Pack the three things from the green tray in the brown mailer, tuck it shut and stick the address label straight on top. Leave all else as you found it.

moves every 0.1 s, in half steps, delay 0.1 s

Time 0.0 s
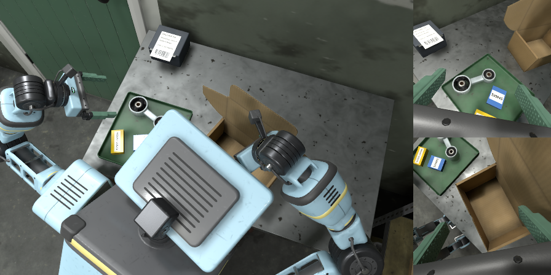C567 R523724335474589537582500557110e582718269 L429733381573561529532507406110e344762357

hold
B495500500
B482500500
B466500500
B454500500
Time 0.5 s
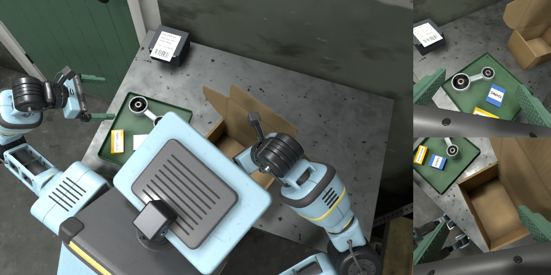C567 R521725333473589537582501557110e580718266 L427733379573562529532507405110e342762355

B451500501
B457500501
B471500500
B488500500
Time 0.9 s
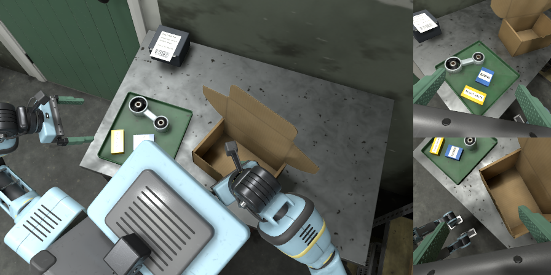C567 R508724315474589538582500557110e569718251 L414732361573561530532507406110e331762339

hold
hold
hold
hold
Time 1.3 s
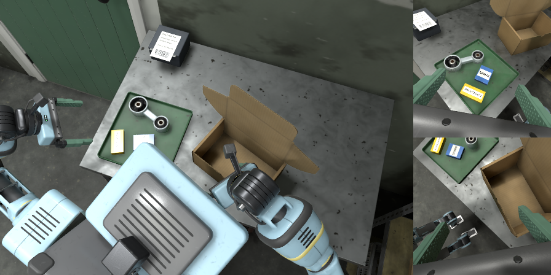C567 R508725316474589537582501557110e567718248 L414733361573561530532507406110e329762337

hold
hold
hold
hold
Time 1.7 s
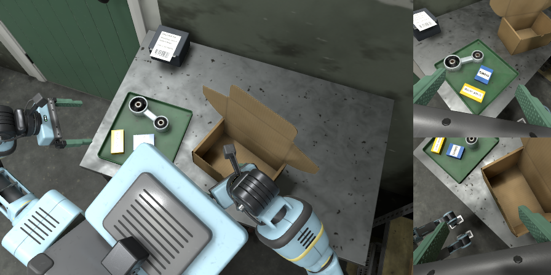C567 R508724315474589537582500557110e567718248 L414733361573561530532507406110e329762337

L500500500
L500502504500502500500
L500504507
L501504509498504501500e507504507
L502506511498504501500
L501506513497506499500
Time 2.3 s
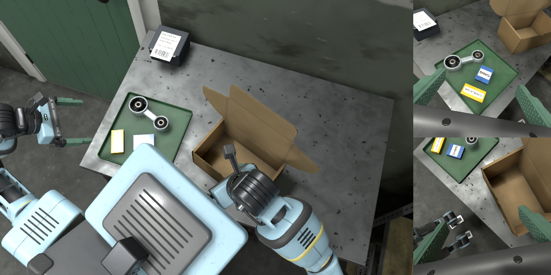C567 R508724315474589537582500557110e567718248 L414733362573562528531507405110e330762337

L501510516497506499500e509512506
L502510518498508501500e512512511
L506512520498508501500e513512513
L508514521497510502500e513510513
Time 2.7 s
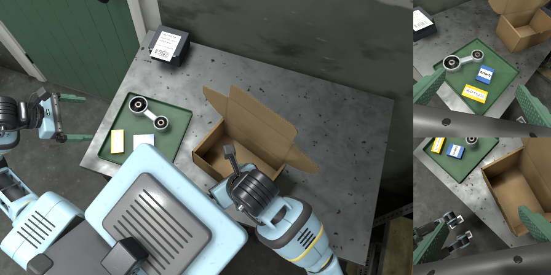C567 R508724315474589537582500557110e567718248 L414735365575562523526505404110e331764339

L509516522497512502500e513512513
L509518522497512502500e517512515
L512520523497512502500e521514518
L516520525498516501500e521512518
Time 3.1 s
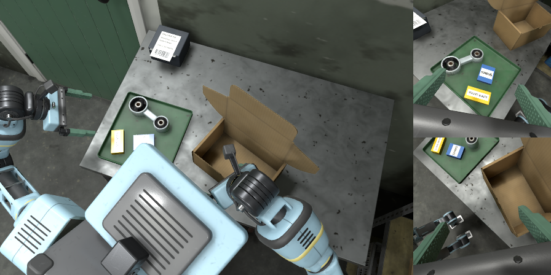C567 R508724315474589537582500557110e567718248 L416738370575564516518503402110e334767342

L520524525499518503500e522510519
L522526524498518504500e526508522
L524524523498518504500e526506522
L528526522500518504500e529506524
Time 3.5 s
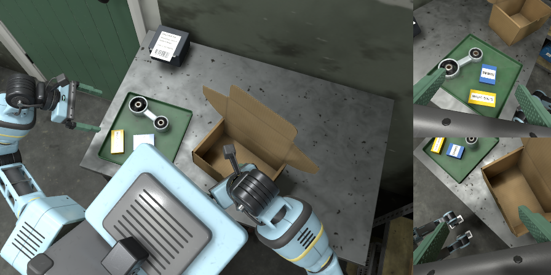C567 R508724315474589537582500557110e567718248 L420743375575566505505502400110e339769346

L530528521500520504500e529504524
L532526520502520506500e533500526
L533528519502522506500e533496526
L535528518503522508500e533492526
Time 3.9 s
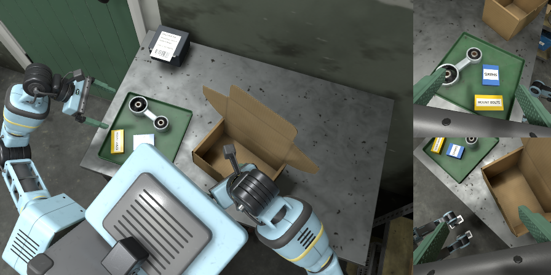C567 R508724315474589537582500557110e567718248 L426749380573569494491502400110e346769351

L536528515503522508500e532490525
L536526515504522510500e535486525
L535526514504522510500e534484524
L532524513504522510500e530482521
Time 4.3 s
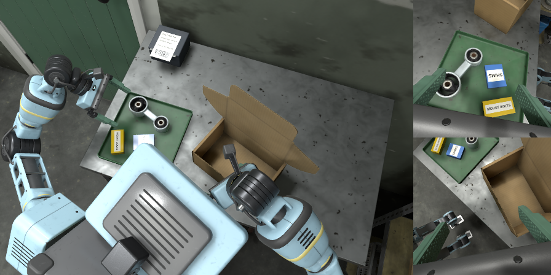C567 R508724315474589537582500557110e567718248 L434755384566573484474502404110e353767357

L529524512505520511500e529478520
L526522512506520510500e528478518
L524520511506520510500e528476518
L522518512506518513500e527474516
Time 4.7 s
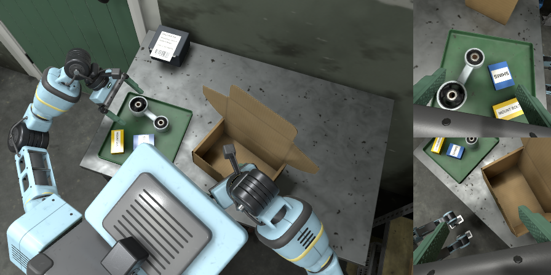C567 R508724315474589537582500557110e567718248 L440760386557579476458503409110e360763361

L519516512507516512500e526474514
L515514512507514512500e522474512
L509514511505514511500e518474510
L507510512505512511500e517474508
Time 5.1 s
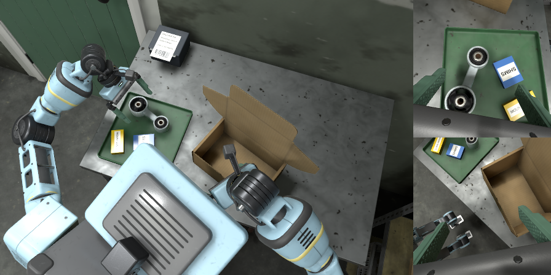C567 R508724315474589537582500557110e567718248 L444764389546585474447503415110e366757365

L506508513506510510500e516478506
L503508512506510510500e516478506
L502506511505510508500e512482504
L501504509504508507500e509482504
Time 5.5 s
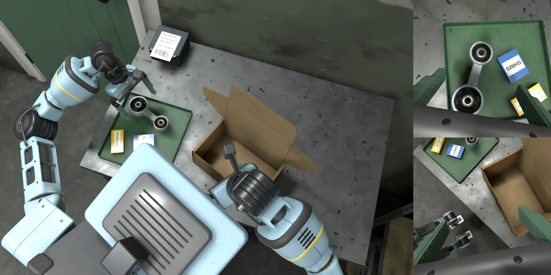C567 R508724315474589537582500557110e567718248 L446766392537589473440501420110e369752366

L499504510504506507500e506486501
L498502508503504505500e507484503
L499502506503504505500
L499500503
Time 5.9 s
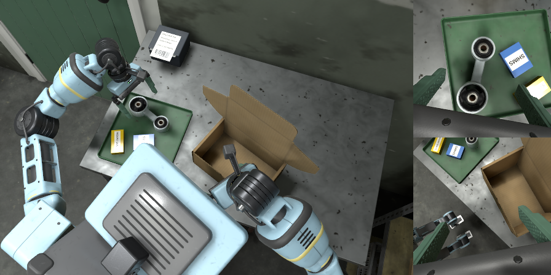C567 R508724315474589537582500557110e567718248 L446767394531591474436500423110e371749367

L499500503
hold
hold
hold
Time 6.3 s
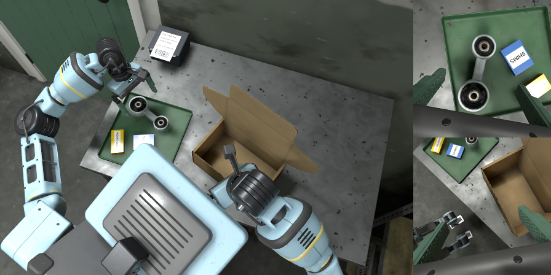C567 R508724315474589537582500557110e567718248 L445767394530592475435500424110e372748367

L503508498500500500460
L503516498500500500460
L505530497500500500460
L508540497
L511546495
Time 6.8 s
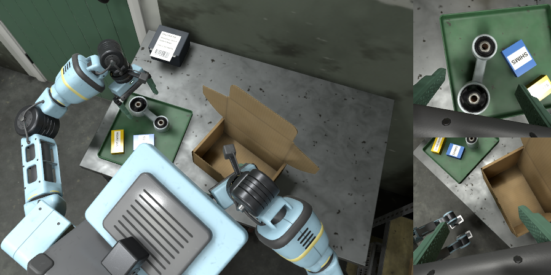C567 R508724315474589537582500557110e567718248 L446770394530592475435500424110e371749367

L510548494
L508550495500500500460
L508550495500500500460
L507544493500500500460
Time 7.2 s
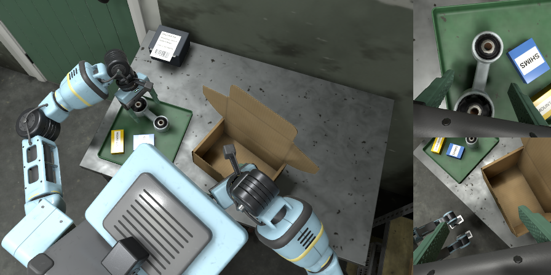C567 R508724315474589537582500557110e567718248 L448781393530592475435500424079e371754367

L506534494500498500466e497504499
L502518499
L500508500500500500500
hold
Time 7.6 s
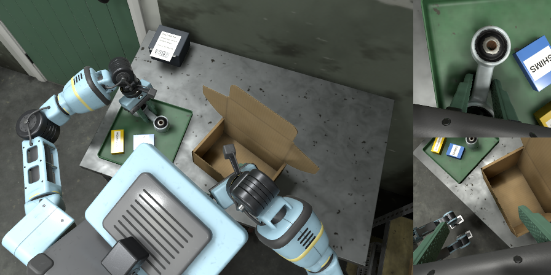C567 R508724315474589537582500557110e567718248 L450788392530592475436500423030e370755366

hold
L502500499500500500470
hold
hold
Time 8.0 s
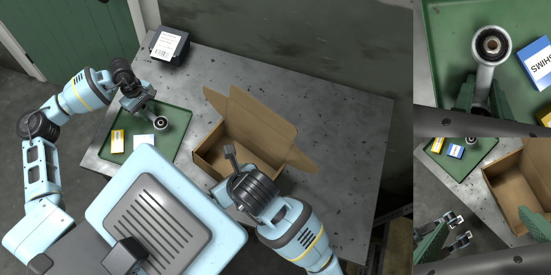C567 R508724315474589537582500557110e567718248 L450788392530592475435500424022e370756366

L500500500
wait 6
R515504498 L500490500
R536508494 L500478500
R566512489 L502452499
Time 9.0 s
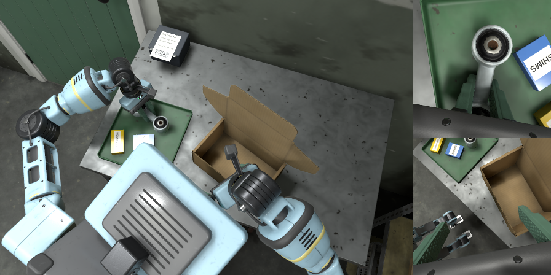C567 R510725315474589537582500557110e568719248 L449788392530592475435500424022e370756366

R590518486500498500500 L505428497500502500500
R604522484499498498500 L507406493500504500500
R608524484 L512396485500506500500
R611522484 L524400471500508500500
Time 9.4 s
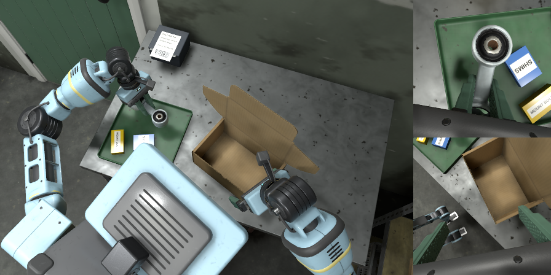C567 R529729312474589537582500558110e573725239 L451772391529592474434500425022e373751368

R611522484499498498500 L538416455500508500500e538460507
R611524484e514518458 L553440438500508500500e536456505
R608524484 L562460425500508500500e541464505
R601520484 L573478421500508500500e548480505
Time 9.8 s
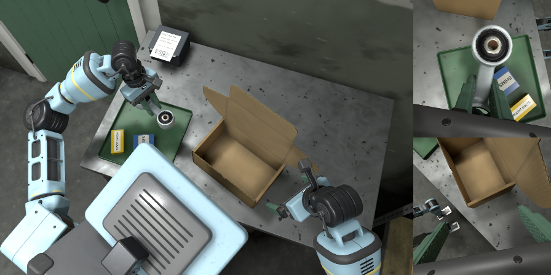C567 R553734309474590536581500559110e578731230 L460756380528592472430500429022e381742369

R589520487 L578490422500508500500e557488504
R563512491499498498500 L586496429500508500500
R537506495 L590494436500508500500
R515504498 L596498442500508500500
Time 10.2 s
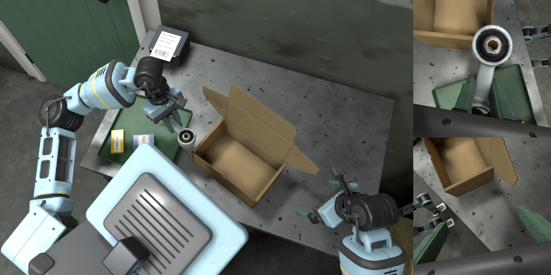C567 R570737306474590535580500560110e579734225 L477754364526592471425500433022e393739370

R504502500 L599496447500508500500
L602498452500508500500
L602502455501506497500
L601510458501506497500
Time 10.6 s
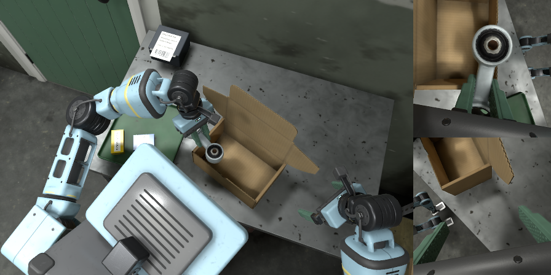C567 R571738306474590535580500560110e579735225 L499754353523592469421499438022e414736367

L591516461502508499500
L569520471500506500500e565496471
L548520482499504498500e538498481
L522512493e516500492
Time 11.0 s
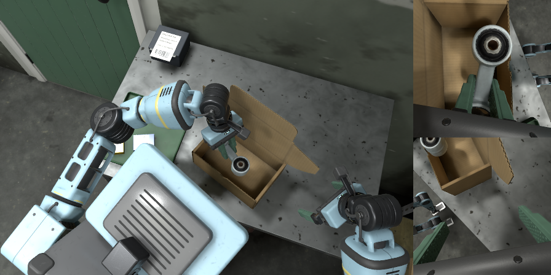C567 R571737306474590535580500559110e579734225 L517758345522592468419499442022e432735361

Re500502500 Le506504498
hold
hold
L500512500
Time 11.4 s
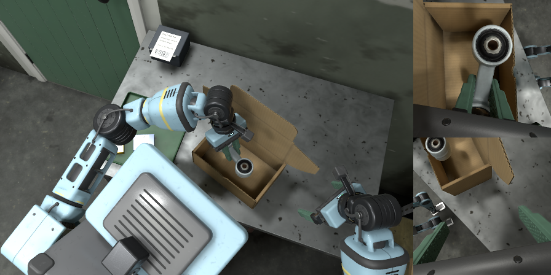C567 R571738306474590535580500559110e579734225 L518759344523592468418500442022e434736360

L500530500
L497554499
L497568499
L499578498
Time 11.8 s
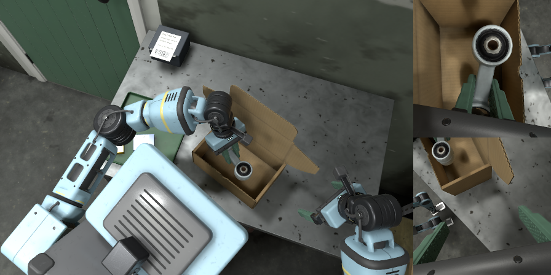C567 R571738306474590535580500559110e579734225 L518768344523592468418500442022e433740361

L499578498
L499566498
L500554500
L500538500
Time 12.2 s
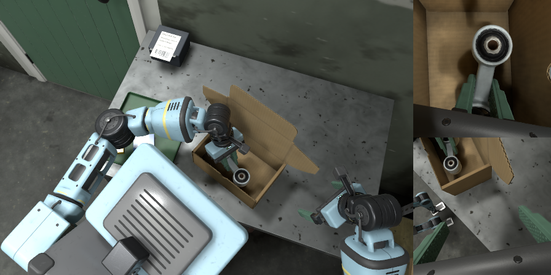C567 R571738306474590535580500559110e579734225 L518783344523592468418500442022e431749362

L500526500
L498510501
L498506501500500500512
hold
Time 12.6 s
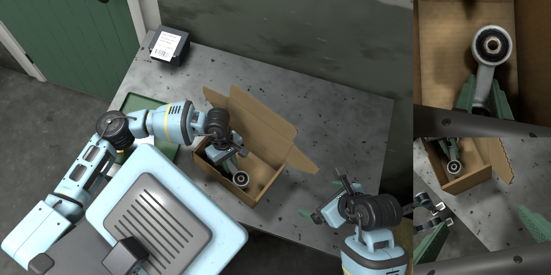C567 R571738306474590535580500559110e579734225 L518789344523592468418500442022e430752363

hold
hold
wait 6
L500490500
L500478500
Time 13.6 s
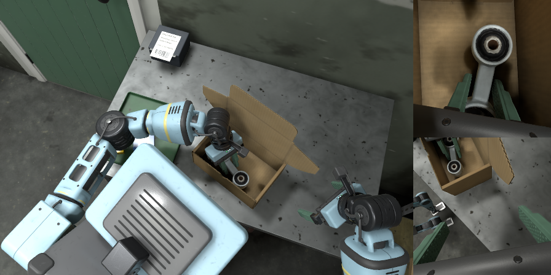C567 R571738306474590535580500559110e579734225 L518789344523592468418500442034e430753363

L502454499
L500430500
L500406500502496499500
L496398500500490500500
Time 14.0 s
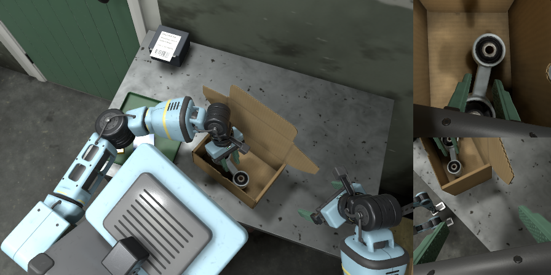C567 R571738306474590535580500559110e579734225 L518779344523592468418500442034e431748362

L480400506500482500500
L460414511500476500500
L432440517500474500500e428464524
L410464522500472500500e404480532
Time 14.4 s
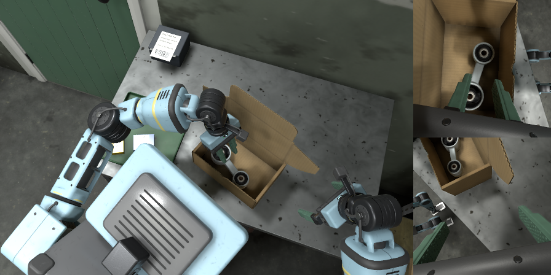C567 R571738306474590535580500559110e579734225 L514759345527592471426500433034e428737363

L396482526500472500500
R500500500 L391494526498472501540
L391500526498472501540
L391502526500472500540
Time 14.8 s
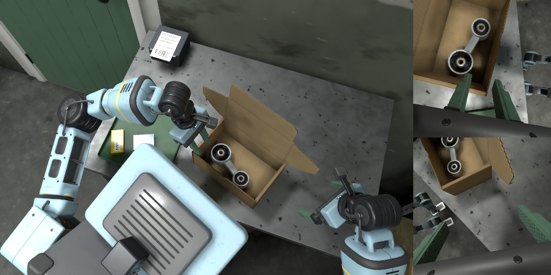C567 R571738306474590535580500559110e579734225 L493754350533592477442501419039e405735369

L389502527500474500540
L388504526498474501528
L388504526498472501500
L391502526500472500500e386508470
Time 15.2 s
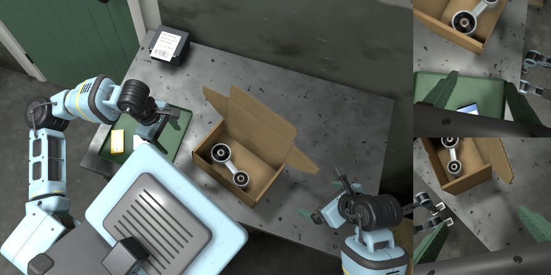C567 R571737306474590535580500559110e579734225 L469754356537592484460501409081e380739369

L391502526500472500500e387504460
L391504526498472501500
L391510526498472501500
L395520524500474500500
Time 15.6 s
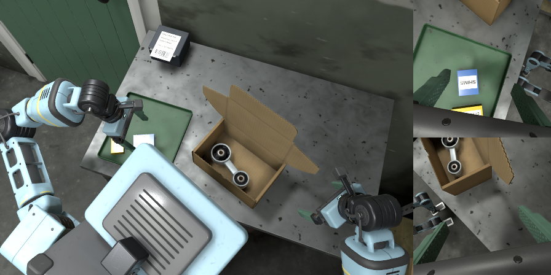C567 R571737306474590535580500559110e579734225 L445755361540591492480500402096e356741360

L405538522500474500500
L417552519498474501500
L439556515498478501500
L461550510501484502500
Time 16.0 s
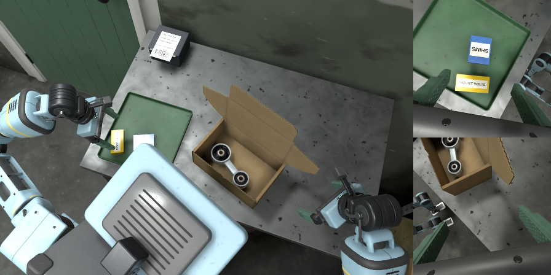C567 R571737306474590535580500559110e579734225 L425762366541591500500500400096e336744346

L482532505501490502500
L494514502
hold
L500500500500500500500
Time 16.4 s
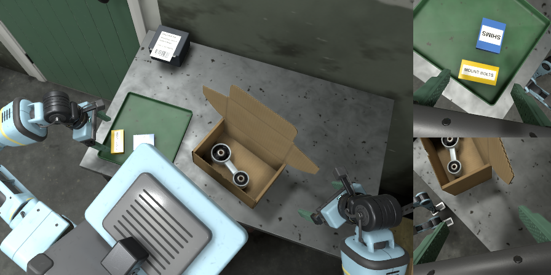C567 R571737306474590535580500559110e579734225 L419769367540591503508500400096e330745339

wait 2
L503514501
L506530501
L508550502
L513562501500500500497
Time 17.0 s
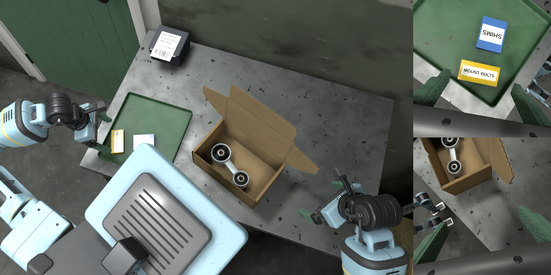C567 R571737306474590535580500559110e579734225 L420773368540591503508500400096e329745339

L513564501
L511554502
L508538502
L504524500
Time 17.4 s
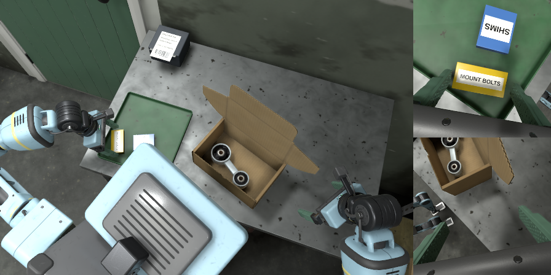C567 R571737306474590535580500559110e579734225 L422785368540592503508500400093e329746339

L502510499
hold
hold
L500500500500500500497
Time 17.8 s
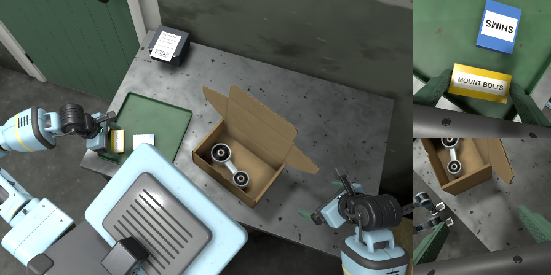C567 R571737306474590535580500559110e579734225 L423788368540591504508500400093e330747339

L500500500500500500496
hold
L500500500500500500497
hold
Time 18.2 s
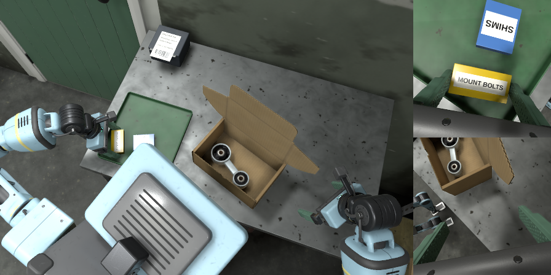C567 R571737306474590535580500559110e579734225 L423788368540591504508500400086e330747339

L500500500500500500497
hold
L500500500500500500497
hold
hold
L500500500500500500496
L500500500500500500509
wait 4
L500492500
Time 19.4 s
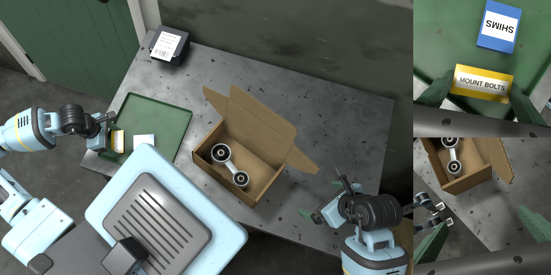C567 R571737306474590535580500559110e579734225 L423788368540591504508500400084e330747339

L501480502
L503454501500498500500
L504432500500496500500
L512410500500490500500
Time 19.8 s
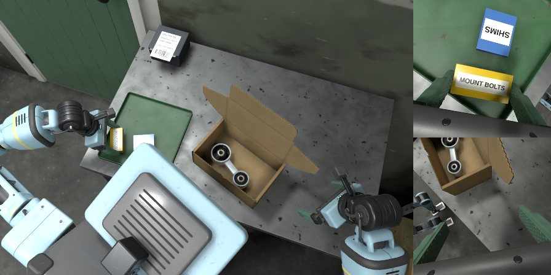C567 R571737306474590535580500559110e579734225 L423782368540591504509500400084e330746340

L522400498500486500500
Re498500501 L542406492500484500500e552484552
L561420488500482500500e569478561
L582440484500480500500e587474566
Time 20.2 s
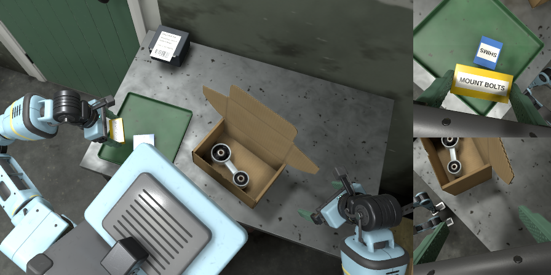C567 R571737306474590535580500559110e579734225 L430762367540591508520500402084e337744348

L597464481500480500500e600474565
L605482479503480501500e606474559
L608490477502480499500e612476550
L610494475500480500500e616474541
